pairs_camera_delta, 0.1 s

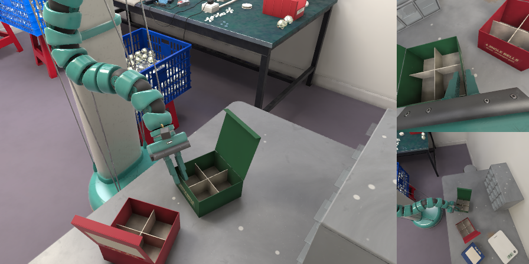R -51 131 880, 36 93 1, -86 33 -39, 15. Camera 728, 0 -76 -65

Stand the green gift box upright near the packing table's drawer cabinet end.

position x=+3 y=+8 z=+0 rotation rx=+0.0 ry=+0.0 rz=-0.1 grip=-5
